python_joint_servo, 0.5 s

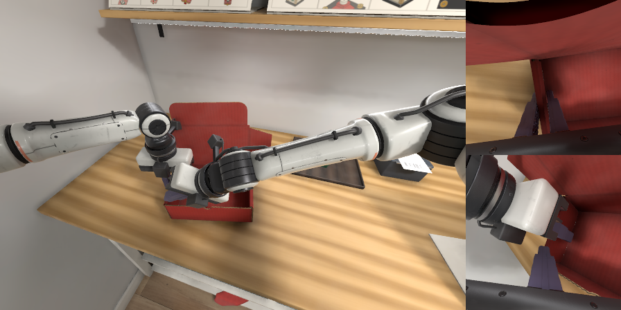R joints 95 13 -110 105 54 -30 112, 442 165 86, 28 69 -67, 17 -72 -67, 0. L joints 86 36 -95 91 87 -83 52, 495 169 27, 1 0 -100, -7 -100 0, 16. Torso joints 396. Base. Head 0 42. Camera 151 -1 492, 75 0 -67, 0 -100 0
right.servo_j([1.661, 0.228, -1.928, 1.828, 0.950, -0.516, 1.963])
right.gripper.move(0.000)
left.servo_j([1.506, 0.623, -1.655, 1.594, 1.513, -1.445, 0.910])
left.gripper.move(0.016)
torso.move(0.396)
base.move(0.000, 0.000, 0.000)
head.move(0.000, 0.732)

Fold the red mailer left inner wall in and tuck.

right.servo_j([1.895, 0.419, -1.992, 1.944, 1.491, -0.601, 1.586])
right.gripper.move(0.024)
left.servo_j([1.505, 0.624, -1.656, 1.596, 1.511, -1.443, 0.912])
left.gripper.move(0.000)
torso.move(0.399)
head.move(0.003, 0.731)
